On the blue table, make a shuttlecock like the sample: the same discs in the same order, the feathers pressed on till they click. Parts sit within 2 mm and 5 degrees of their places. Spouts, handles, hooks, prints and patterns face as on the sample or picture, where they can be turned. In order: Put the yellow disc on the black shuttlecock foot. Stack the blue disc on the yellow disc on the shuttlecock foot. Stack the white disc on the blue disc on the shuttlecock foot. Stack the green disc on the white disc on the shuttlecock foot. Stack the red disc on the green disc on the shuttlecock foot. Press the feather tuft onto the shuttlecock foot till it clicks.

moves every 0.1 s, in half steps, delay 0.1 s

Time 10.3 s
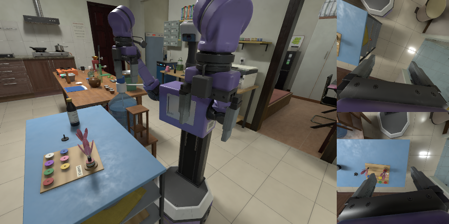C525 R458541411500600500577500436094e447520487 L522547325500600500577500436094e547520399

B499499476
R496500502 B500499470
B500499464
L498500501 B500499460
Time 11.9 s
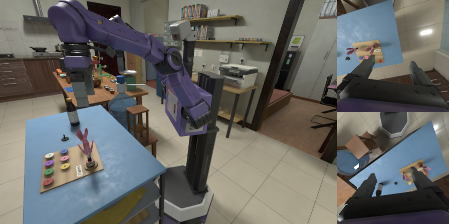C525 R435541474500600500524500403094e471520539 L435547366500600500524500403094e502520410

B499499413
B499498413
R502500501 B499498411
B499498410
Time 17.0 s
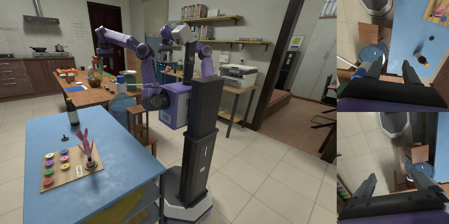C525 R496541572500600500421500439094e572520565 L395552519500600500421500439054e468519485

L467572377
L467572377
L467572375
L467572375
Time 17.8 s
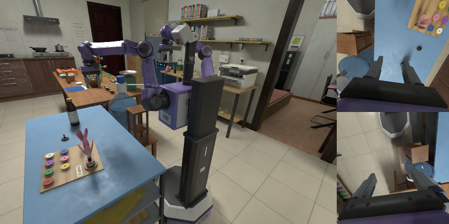C525 R496541572500600500421500439094e572520565 L385574481500600501421501439054e469516480

L479574375e456504485
L480574373e450510491
L485572373e446512487
L486572374
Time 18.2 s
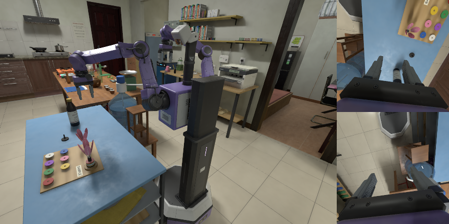C525 R496541572500600500421500439094e572520565 L381586462500600501421500438054e463516477

L489572373
L490572372
L493574371498498499500
L494574372
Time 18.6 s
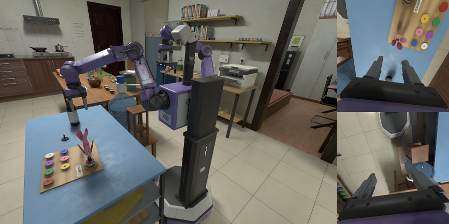C525 R496541572500600500421500439094e572520565 L379597443500600501421500438054e454517472

L496574373e439518440
L496572373e440522435
L497572371e438530434
L499574372e433540443
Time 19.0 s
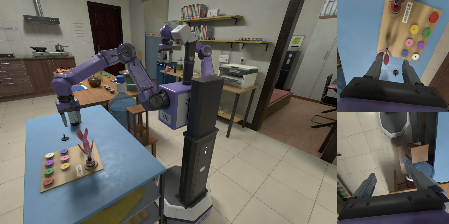C525 R496541572500600500421500439094e572520565 L379608423501600500422501438054e445520462

L497578376e434546441
L497580384e439550437
L498582403e446548436
L498582424
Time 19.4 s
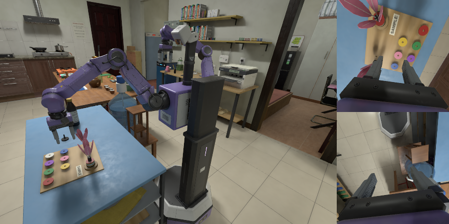C525 R496541572500600500421500439094e572520565 L379620404501600500422501438054e434526452

L498576449499498502500
L498566470
L497544485
L498524495
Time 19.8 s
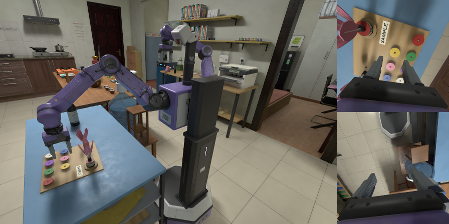C525 R496541572500600500421500439094e572520565 L378632394501600500422501438054e428533444

hold
hold
hold
hold
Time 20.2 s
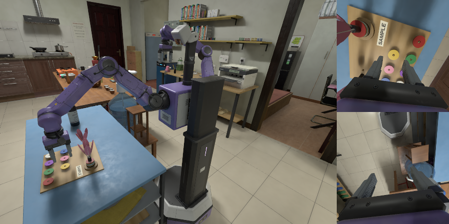C525 R496541572500600500421500439094e572520565 L378635393500600500422500437054e427534443

L498520499
L499540497
L499556497
L499560497
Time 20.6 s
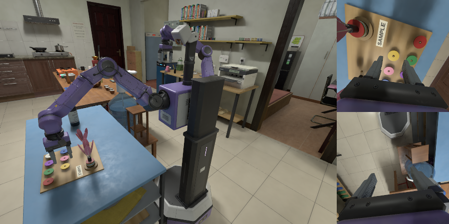C525 R496541572500600500421500439094e572520565 L378639393500600500422500437054e426535442

L498556499
L500546500
L500530500
L500516500
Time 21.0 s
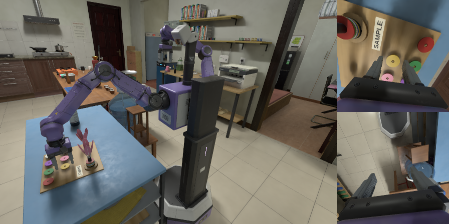C525 R496541572500600500421500439094e572520565 L378647392500600500422500437054e424539439

hold
hold
hold
L500500500500500500460
L500500500500500500460
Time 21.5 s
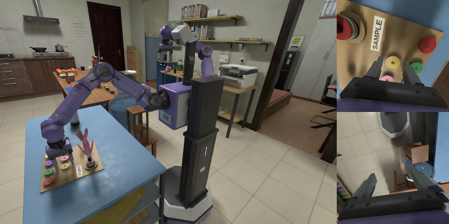C525 R496541572500600500421500439094e572520565 L378649392500600500422500437054e423540439

L500500500500500500460
L500500500500500500490
L500496500500500500490
L502478501500500500490
L499456502e510480519
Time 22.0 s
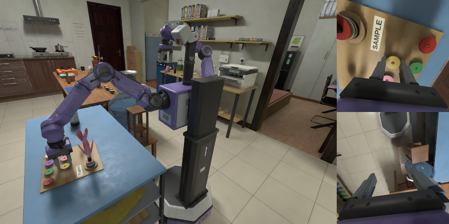C525 R496541572500600500421500439094e572520565 L378649392500600500422500437038e423540439

L490434518
L477422538
L459436567
L443458592
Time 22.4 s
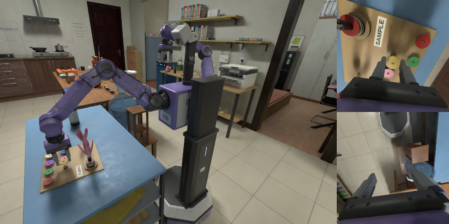C525 R496541572500600500421500439094e572520565 L377640394500600500422500437038e425536442

L433478607
L428488616e489512558
L427492617e487518557
L429492618e487522554
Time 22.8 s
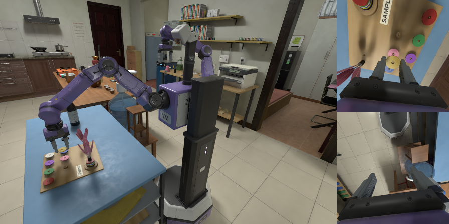C525 R496541572500600500421500439094e572520565 L367635409500600500422500437038e425535451

L428492620e487524550
L426492619e484528546
L426492619e483532543
L427494617e481538540
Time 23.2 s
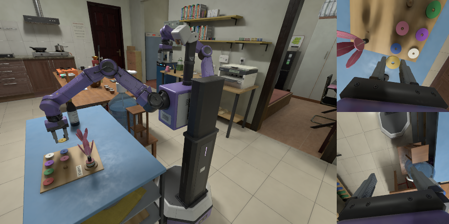C525 R496541572500600500421500439094e572520565 L356634427500600500422500437038e423539459

L432498613
L437500604
L448508583
L462514561
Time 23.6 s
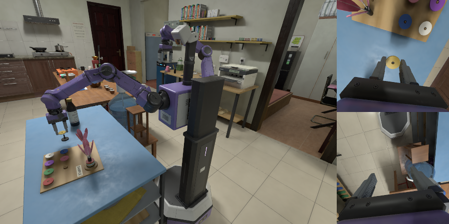C525 R496541572500600500421500439094e572520565 L345633445500600499422500437038e420545465

L478514536
hold
hold
hold
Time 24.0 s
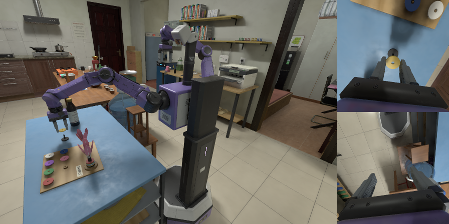C525 R496541572500600500421500439094e572520565 L340635453500600500422500437038e417550467

hold
L500518500
L499536497
L499552497
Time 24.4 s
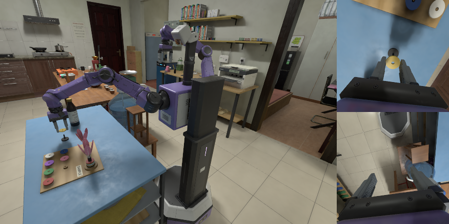C525 R496541572500600500421500439094e572520565 L340636453500600500422500437038e417550467

L499560497
L501560498
L500558500
L500546500
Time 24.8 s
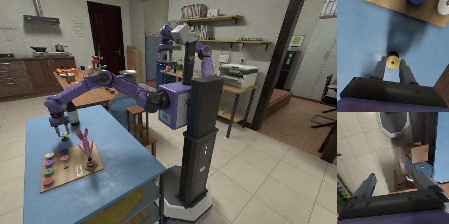C525 R496541572500600500421500439094e572520565 L340645453500600500422500437038e415555466

L500536500
L500522500
hold
hold
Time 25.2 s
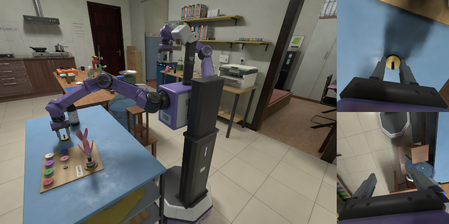C525 R496541572500600500421500439094e572520565 L340651453500600500422500437038e414558466

hold
hold
L500504500500500500515
hold
hold
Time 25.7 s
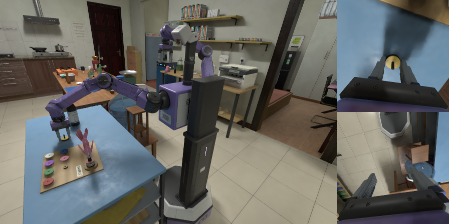C525 R496541572500600500421500439094e572520565 L340651453500600500422500437053e414558466

hold
L502486501e503494506
L502464501e508482507
L507442490e514464503
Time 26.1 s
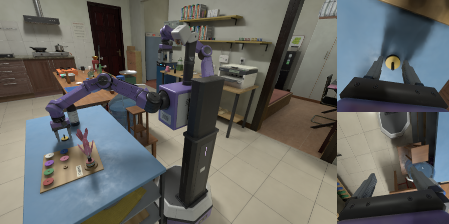C525 R496541572500600500421500439094e572520565 L340650453500600500422500437053e414559466

L518426471e521446495
L535432444
L551454414
L564478394
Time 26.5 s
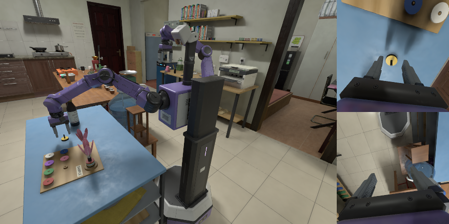C525 R496541572500600500421500439094e572520565 L343640448500600500422500437053e417551466

L570494383
L569502385e517464461
L567508393
L556522410
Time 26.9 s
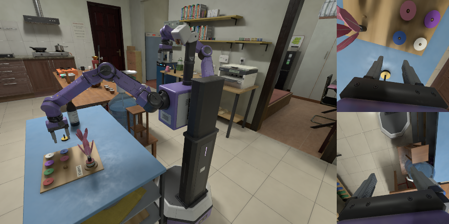C525 R496541572500600500421500439094e572520565 L353639430500600500422500437053e420543460

L540538435
L525550459
L513552480
L507542492
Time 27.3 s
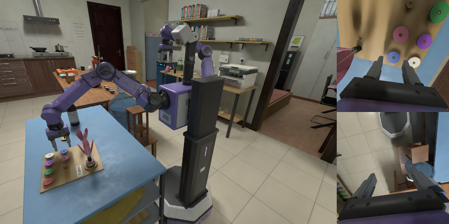C525 R496541572500600500421500439094e572520565 L359644420500600500422500437053e420542455

hold
L500510500
hold
hold
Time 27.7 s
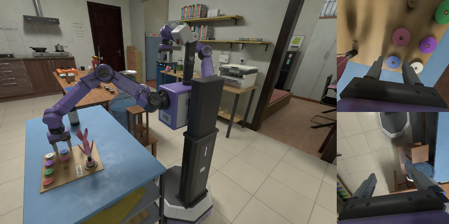C525 R496541572500600500421500439094e572520565 L360649420500600500422500437053e419544454

L500500500500500500460
L500500500500500500460
L500500500500500500460
L500500500500500500490
L500496500500500500490
L500478500500500500490
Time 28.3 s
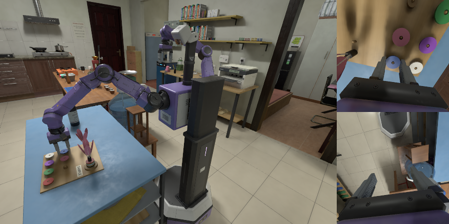C525 R496541572500600500421500439094e572520565 L360649420500600500422500437037e419545454

L498456504
L491432516500504500500
L480420537500506500500e520472527
L463432564500510500500e512486536
